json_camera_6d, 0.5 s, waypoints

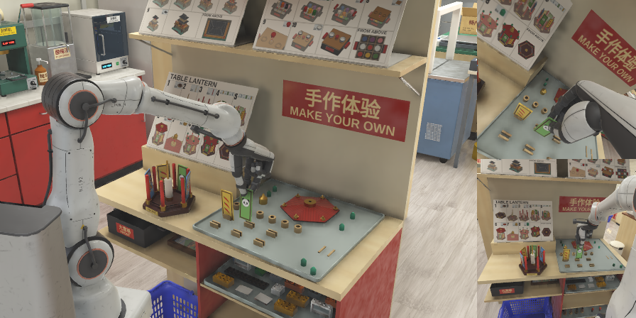R 24 89 1530, -1 92 39, 62 -30 72, 0, tips 21 56 176, 34 77 178, 9 77 178, -14 59 80, -31 59 72. Base. Camera 831, 0 -92 -39
{"arm": {"position": [0.024, 0.089, 1.530], "rotation": [-0.782, -0.246, 0.573, 0.623, -0.301, 0.722], "gripper": 0.000, "thumb": [0.021, 0.056, 0.176], "index": [0.034, 0.077, 0.178], "middle": [0.009, 0.077, 0.178], "ring": [-0.014, 0.059, 0.080], "little": [-0.031, 0.059, 0.072]}, "base": [0.000, 0.000, 0.000]}

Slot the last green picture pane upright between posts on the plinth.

{"arm": {"position": [-0.026, 0.060, 1.538], "rotation": [-0.782, -0.248, 0.572, 0.623, -0.312, 0.717], "gripper": 0.000, "thumb": [0.022, 0.065, 0.174], "index": [0.033, 0.073, 0.177], "middle": [0.008, 0.073, 0.176], "ring": [-0.014, 0.061, 0.080], "little": [-0.030, 0.059, 0.072]}, "base": [0.000, 0.000, 0.000]}
